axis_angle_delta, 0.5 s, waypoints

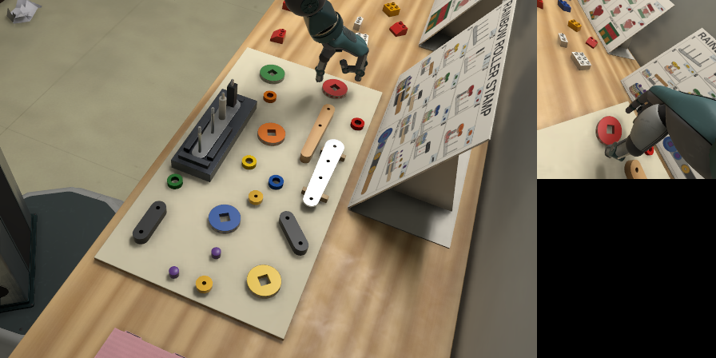R 707 -18 56, -1 3 -100, 100 -10 -1, 47, tips 16 4 125, 15 89 126, 6 43 74. Base. Camera 289 -805 763, 22 59 -78, 97 -24 10

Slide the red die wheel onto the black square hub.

position: 0.0 0.2 -1.2; rotation: 0.08 -0.60 0.79 0.6; thumb: 0.0 0.0 0.0; index: 0.0 0.0 0.0; middle: 0.0 0.0 0.0
base: 0.0 0.0 0.0
